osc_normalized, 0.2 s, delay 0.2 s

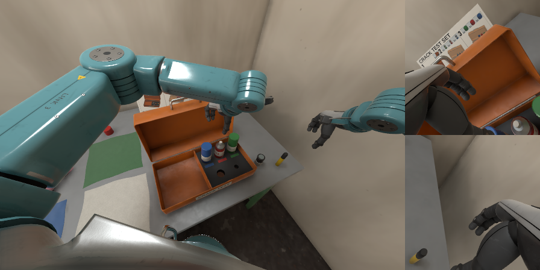R 530 -285 1042, 0 0 -100, 99 -12 0, 66, tips 15 6 124, 21 87 126, 4 88 125. L 494 54 1055, 2 2 -100, -70 -72 -3, 66, tips 15 -6 124, 21 -87 125, 4 -88 125. Base. Head 14 49. Camera 130 19 1404, 64 16 -75, 25 -97 0

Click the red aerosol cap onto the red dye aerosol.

[0.000, 0.000, 0.000, 0.000, 0.000, 0.000, -0.39, 0.000, 0.000, 0.000, 0.000, 0.000, 0.000, 0.000, 0.000, 0.000, -0.143, 0.225, 0.131, 0.000, 0.000, 0.000, -0.38, 0.000, 0.000, 0.000, 0.000, 0.000, 0.000, 0.000, 0.000, 0.000, 0.000, 0.000, 0.000, 0.000, 0.000]
